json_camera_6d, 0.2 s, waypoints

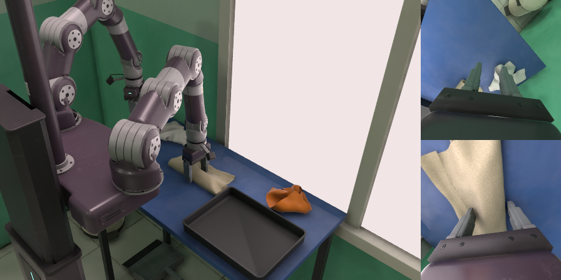R -51 121 1606, -1 82 57, -69 41 -60, 72. L -284 -109 1693, -1 82 58, 22 -56 80, 41. Base. Camera 1041, 1 -82 -58
{"right": {"position": [-0.051, 0.121, 1.606], "rotation": [0.723, 0.405, -0.559, -0.690, 0.407, -0.598], "gripper": 0.072}, "left": {"position": [-0.284, -0.109, 1.693], "rotation": [-0.975, -0.138, 0.173, 0.221, -0.561, 0.798], "gripper": 0.041}, "base": [0.000, 0.000, 0.000]}

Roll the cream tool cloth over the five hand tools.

{"right": {"position": [-0.051, 0.121, 1.607], "rotation": [0.723, 0.405, -0.559, -0.690, 0.407, -0.598], "gripper": 0.072}, "left": {"position": [-0.284, -0.109, 1.693], "rotation": [-0.975, -0.138, 0.173, 0.221, -0.561, 0.798], "gripper": 0.041}, "base": [0.000, 0.000, 0.000]}
